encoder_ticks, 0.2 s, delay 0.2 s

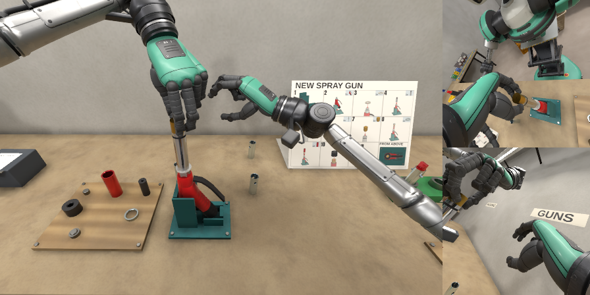R joints 66 35 -44 91 123 -26 -59, 648 3 1011, 41 76 -49, 25 43 87, 45, tips 15 17 124, 23 77 125, 6 77 125, -10 40 66, -22 39 59. L joints 119 24 -85 64 137 -110 -92, 511 77 1036, 0 -2 -100, 82 57 -1, 20, tips 14 -29 124, 24 -67 126, 6 -61 124, -10 -43 56, -22 -42 51. Torso joints 155. Base. Head 0 22. Camera 202 0 1208, 81 0 -59, 0 -100 0
2794,2442,1552,3084,3444,1758,1378,45,15,17,124,23,77,125,6,77,125,-10,40,66,-22,39,59,3402,2323,1083,2772,3604,794,1006,20,14,-29,124,24,-67,126,6,-61,124,-10,-43,56,-22,-42,51,155,0,0,2048,2048,2301

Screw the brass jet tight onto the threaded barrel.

2795,2442,1552,3084,3444,1758,1379,46,15,17,124,24,77,125,6,77,125,-10,40,66,-21,39,60,3404,2323,1080,2774,3601,791,1009,33,15,-24,124,24,-70,126,6,-71,125,-10,-41,61,-21,-39,56,155,0,0,2048,2048,2301
